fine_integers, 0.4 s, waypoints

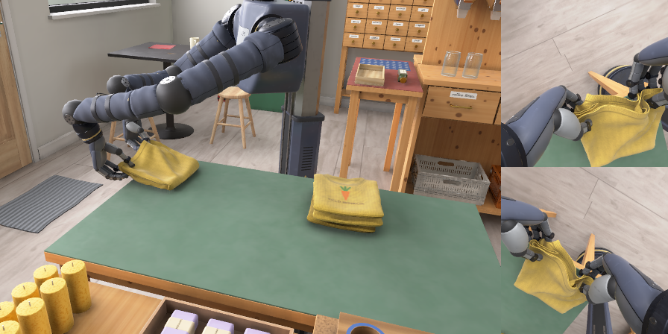R 436 36 59, -64 66 -39, 34 -22 -92, 0, tips 15 44 122, 26 56 125, 4 58 124, -12 52 122, -28 54 109. L 501 132 33, -85 18 -49, -44 27 86, 11, tips 15 -36 123, 21 -60 124, 4 -64 125, -13 -61 122, -28 -63 109. Base. Camera 471 1328 583, -26 -87 -43, -96 27 3
43587,3575,5897,-18174,-8419,4423,0,1512,4424,12165,2588,5600,12475,410,5795,12447,-1240,5241,12186,-2757,5437,10940,50130,13164,3250,12481,-18506,-9342,1089,1547,-3619,12251,2058,-6041,12443,394,-6376,12458,-1269,-6133,12170,-2775,-6338,10940,0,0,0

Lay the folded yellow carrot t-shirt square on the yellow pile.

43586,3572,5905,-18170,-8419,4422,0,1944,7019,10697,2004,3921,11724,464,4879,12034,-1241,5234,12187,-2750,5433,10941,50315,13030,2945,12487,-18509,-9340,669,1509,-3603,12488,2056,-5737,12514,394,-5725,12508,-1270,-5803,12172,-2738,-6006,10940,1,0,-4
